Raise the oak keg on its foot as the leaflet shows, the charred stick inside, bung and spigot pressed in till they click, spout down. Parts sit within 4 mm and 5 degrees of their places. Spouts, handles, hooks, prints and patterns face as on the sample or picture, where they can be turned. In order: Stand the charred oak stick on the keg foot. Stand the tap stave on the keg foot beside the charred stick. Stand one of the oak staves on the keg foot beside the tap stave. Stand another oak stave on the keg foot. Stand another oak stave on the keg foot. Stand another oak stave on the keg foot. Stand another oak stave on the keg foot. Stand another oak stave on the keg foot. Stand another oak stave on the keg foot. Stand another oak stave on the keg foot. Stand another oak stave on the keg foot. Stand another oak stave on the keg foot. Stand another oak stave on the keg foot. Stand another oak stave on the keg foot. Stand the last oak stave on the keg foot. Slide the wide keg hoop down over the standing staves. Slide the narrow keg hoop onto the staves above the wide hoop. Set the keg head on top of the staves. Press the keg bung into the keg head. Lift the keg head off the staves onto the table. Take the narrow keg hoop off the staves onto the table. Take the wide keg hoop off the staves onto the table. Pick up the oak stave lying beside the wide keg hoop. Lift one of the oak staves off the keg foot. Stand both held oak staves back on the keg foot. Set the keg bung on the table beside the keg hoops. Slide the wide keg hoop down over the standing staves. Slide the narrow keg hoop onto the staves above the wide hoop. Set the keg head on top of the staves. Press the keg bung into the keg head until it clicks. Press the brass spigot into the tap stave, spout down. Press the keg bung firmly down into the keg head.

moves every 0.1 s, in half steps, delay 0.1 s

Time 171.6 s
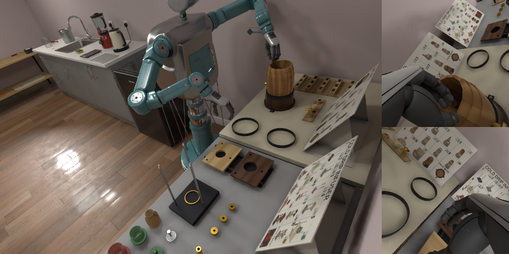C537 R510661475502600504584500446060t515510624i524584625m506584625e416621474 L585631551499600498461501592028t515475624i523432625m506432625e588572645

R530538498504488496500 L419494426495454512500t500516500i500483500m500484500
R530538498505488497500 L413502423492450511500i500490500
R530538497505488497500 L411504424492448511500e491490364
R530538498504486496500e510512502 L413506423491448509500e477490359
R529538499504486496500e519516506 L420516428491452509500e468502368
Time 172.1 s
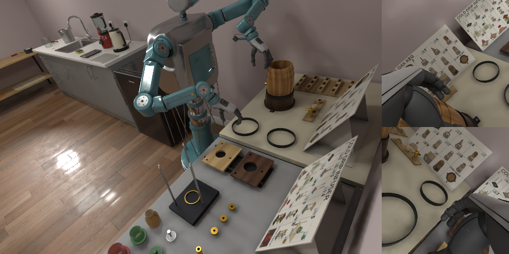C537 R519672475505599510591500458060t515510624i524584625m506584625e421626475 L560631528492599489422500562060t515491624i523416625m506416625e586568612

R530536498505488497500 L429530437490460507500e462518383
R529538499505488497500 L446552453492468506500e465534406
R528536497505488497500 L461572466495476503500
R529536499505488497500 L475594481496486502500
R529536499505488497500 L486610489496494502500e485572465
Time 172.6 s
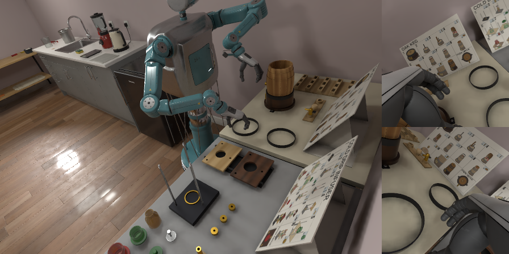C537 R526681475505599515594500467060t515510624i524584625m506584625e427630477 L549646519492598483410500543060t515491624i523416625m506416625e578579589

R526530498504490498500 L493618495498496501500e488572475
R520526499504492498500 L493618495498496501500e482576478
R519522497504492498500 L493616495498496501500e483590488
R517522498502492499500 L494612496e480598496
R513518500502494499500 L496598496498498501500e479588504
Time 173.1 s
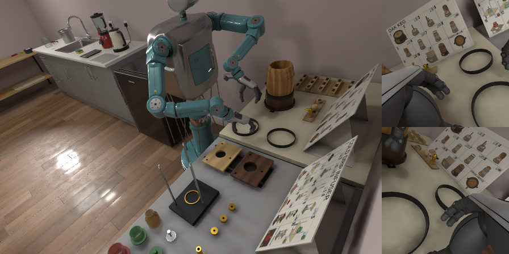C537 R531688474505598519597500475060t515510624i524584625m506584625e434633478 L547677517492598482408500540060t515491624i523416625m506416625e574601585

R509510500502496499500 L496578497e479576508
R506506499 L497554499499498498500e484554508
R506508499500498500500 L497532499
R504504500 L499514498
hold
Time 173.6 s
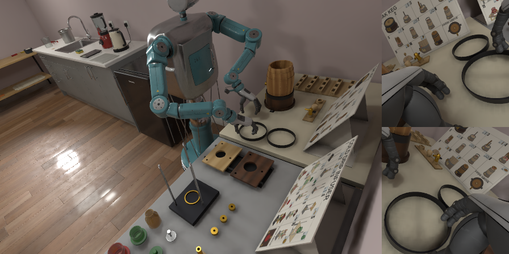C537 R533690474505598520597500478060t515510624i524584625m506584625e436634478 L547690516492598481408500539060t515491624i523416625m506416625e570613586

hold
hold
R504502494 L505500493
R508500485 L513500485
R517500471502502499500 L521500470500502500500
R523500462502504499500 L529498459500504500500
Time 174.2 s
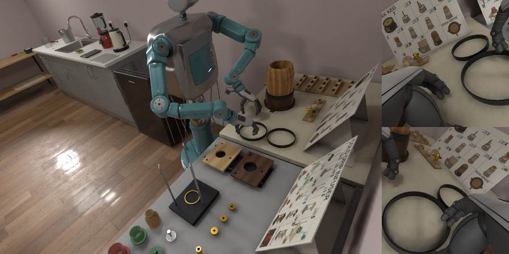C537 R534690472505598520597500478060t515510624i524584625m506584625e438634478 L548691514492598481408500539060t515491624i523416625m506416625e569613585

R526500458500504500500 L531498455
R523500462 L527498460498502501500e492492484
R517500471500502500500 L519500471498502501500
R511500481 L513500482500502500500
R505498491500502500500
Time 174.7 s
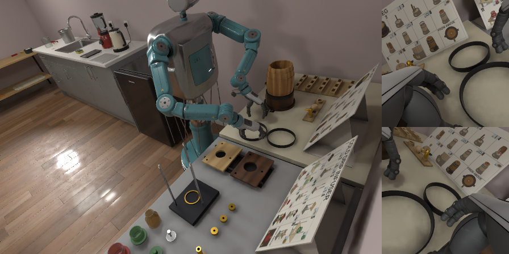C537 R540691463505598521597500475060t515510624i524584625m506584625e446633477 L555691504491598481409500542060t515491624i523416625m506416625e567612582

hold
L500500500
hold
R500502500
R501506502 L500504500
R502512504 L499512498
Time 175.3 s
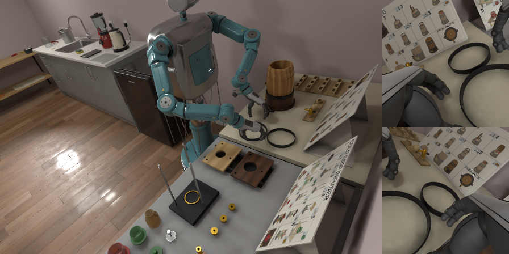C537 R540690462505598520597500474060t515510624i524584625m506584625e446633478 L555690504491598481409500542060t515491624i523416625m506416625e567612582

R500520504 L498520496
R500526504 L497526495
R502526508 L496526493
R504520512 L496520488
R504512513 L496512487
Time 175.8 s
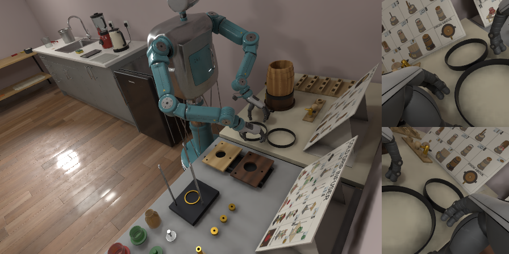C537 R541696464505598520597500474060t515510624i524584625m506584625e447635480 L555696502492598481409500542060t515491624i523416625m506416625e564616580

R504506513 L495506485
R504504513 L496502487e487512497
R504502509 L496502491e490514503
R504502507 Lt503499501e495510503
L498500496t504499501
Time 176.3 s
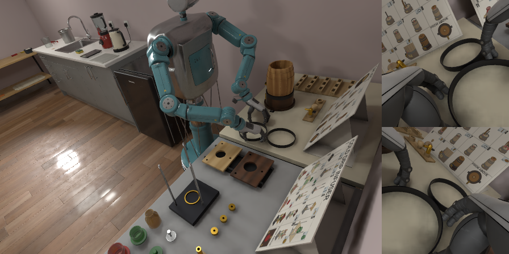C537 R542697466505598520597500474061t513509624i523585625m506584625e448636480 L554697500491598482409500542061t512492624i523416625m506416625e561618580

Rt503501500 Li501500500
R501500506t504501500i501499500 Lt505498501
Lt506498501
Rt505501500 Lt507497500
R503500505 L498498496t504493500i500503500m500503500
R504492507t506501501 L497492495t504482499i499509500m500508499
R504480509 L497480495t504472496i499514499m500513498e504502504
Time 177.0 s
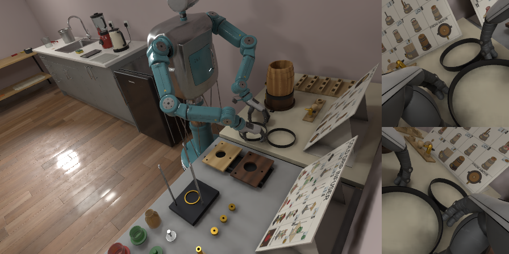C537 R541696466505598520597500474062t513508624i523585625m506584625e447636480 L554697500492598482409500542053t511487624i523418626m506421625e561618580

R504460509t506502501 L496458493t505479497i500511499m500508498e511498508
R506442513t507503500i501499500 L496440493t506486498i500511499m500507499e517482507
R509422518t504508500i500496500m500497499 L498420496t506495499m500504500e527462505
R513408522t504521498i500490499m500491498 L503406501498502501500t506499501m500503501e533452508
R521400530502502499500t506535495i499483499m500484497 L509398505t506501501i501504500m500500501e538446514
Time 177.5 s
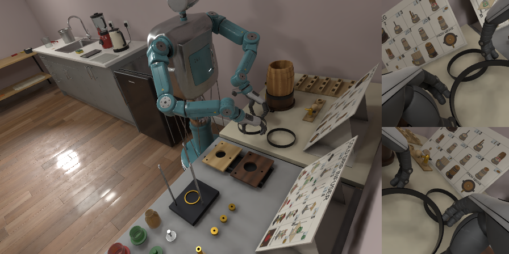C537 R542681468505598519597500474061t509507624i523585625m506581624e445631476 L555681500492598482409500542032t509475622i522426625m506430624e568612582

R526398534t507535494i500483498 L514396511498504501500t506502501i501502500m500499501e538444519
R528400539503502501500t509526496i500484499m500491499 L515398513t507502501m500498501e537442522
R529398541502502499500t509511499i500489499m500495500 L518396513498504501500t508501501i501500500e534442523
R529398541502502499500t509499502i500494500m500498501 L521396514t509498501i501502500m500501500e530444525
R527400531t502483504i501505501m500507503 L526400521t503502500i500497500m500496500e528444529
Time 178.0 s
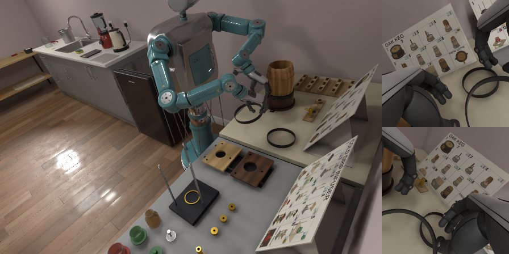C537 R549655476506598519596500472016t515536621i523566624m506566623e452624473 L560655504491598481410500544036t514479624i524428625m506429625e577598589

R527404531502502499500t500478503i501513501m500513502 L528406524500502500500t501508500i500491500m500490500e527446531
R528410533502504499500t500478502i501517501m500517502 L529412528500504500500t500512500i500487500m500487500e525450537
R533426539501504502500 L535426534501504502500e527460545
R541442547500504500500 L542442540501504502500m500495500e526468552
R546464553500504500500t500497500 L551462548502504499500
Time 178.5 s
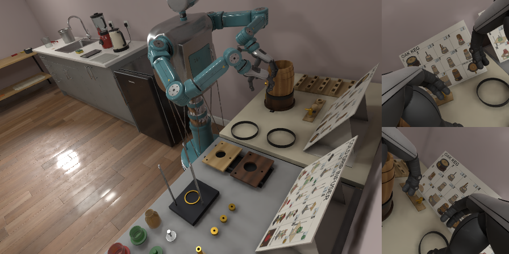C537 R559632488507598520595500469059t515510624i524584625m506584626e466616473 L570632514490598481412500547059t515490624i524416625m506416625e584586599

R552476559500506500500 L558476554500506500500
R557490565500506500500 L562492563500506500500
R561498568500506500500 L566498566500506500500
R561502568500506500500 L569500566500506500500e515498589
R561502568500508500500 L569502566500508500500e509496585
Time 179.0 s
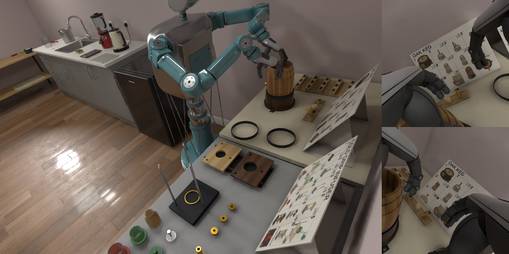C537 R573631503507598520593501464060t515509624i524584625m506584626e483614482 L585630529489598482414500552060t515491624i524416625m506416625e590585621

R561500570499508498500 L567502567502508499500e503498583
R561500570499506498500 L566502566500506500500
R557500565499506498500 L563500560500506500500
R552502559500506500500e546478548 L557502557
R542502548500504500500e536472536 L547500546500504500500
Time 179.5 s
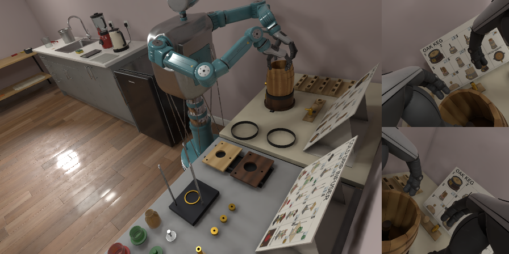C537 R588631521508598519591501458060t515509624i524584625m506584626e498609496 L602631545488598483418500557060t515491624i524416625m506416625e590586641

R532500538499504498500e526470525 L537500535500504500500
R521500525e516476514 L525500523
R512500514e510484506 L514502515
R507500505
L503500501
